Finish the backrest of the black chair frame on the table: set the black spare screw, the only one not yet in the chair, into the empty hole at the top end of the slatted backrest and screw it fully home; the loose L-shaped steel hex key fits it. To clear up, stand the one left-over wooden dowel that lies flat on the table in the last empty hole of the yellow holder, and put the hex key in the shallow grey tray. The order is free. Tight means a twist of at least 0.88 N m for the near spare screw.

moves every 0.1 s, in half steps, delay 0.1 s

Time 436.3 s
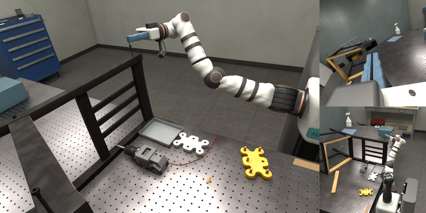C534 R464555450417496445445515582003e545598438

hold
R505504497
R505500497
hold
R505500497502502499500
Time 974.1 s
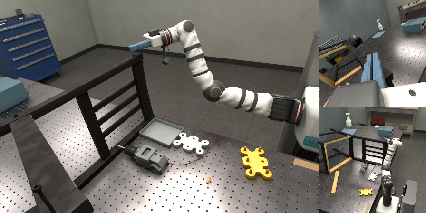C534 R464565450408509462463514592003e544608430

R504498499488466516500
R503500503488468516500
R506498499489472514500
R504504499494488507500
R507504496500502502500
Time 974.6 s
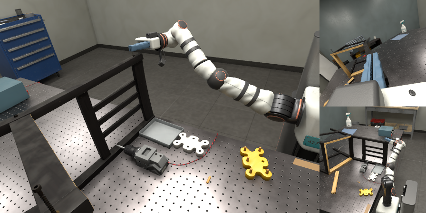C534 R465565450423491437436516575003e549601440

hold
hold
hold
hold
R500504498500502500500
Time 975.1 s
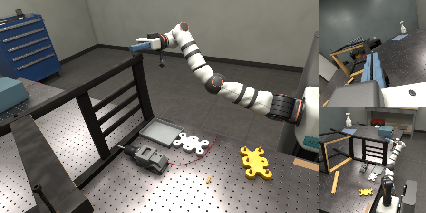C534 R466565450422491438437515576003e547605439

R503506497502504499500
R504504499502504499500
R504504499502504499500
R504504499503506497500
R504504499503506497500
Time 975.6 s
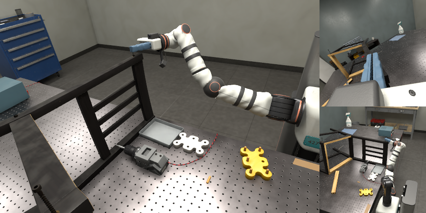C534 R466565450419493442441515580003e545610440

R503504497503504495500
R503502497506502493500
hold
hold
hold
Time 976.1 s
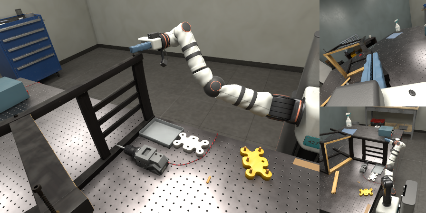C534 R465566450418497443443515581003e546608438

R500504498503502495500
R499506496507502489500
R499506494509504488500
R499508496509508488500
R499508496507516487500
